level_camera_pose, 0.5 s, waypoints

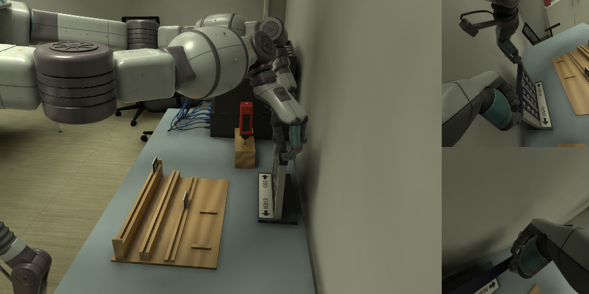R 162 422 777, 1 100 1, 53 0 -85, 17, tips 21 38 153, 30 75 154, 5 77 154. L 176 423 996, 1 100 1, -29 0 96, 17, tips 22 -40 153, 30 -77 154, 5 -77 154. Base. Camera 1433, 0 47 88, 100 0 0
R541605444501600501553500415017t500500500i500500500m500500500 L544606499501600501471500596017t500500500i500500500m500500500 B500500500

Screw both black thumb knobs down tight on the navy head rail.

R541605444500600500538500407020t500498500i500503500m500501500 L544606499500600501487499599020t499503500i500499500m500498500
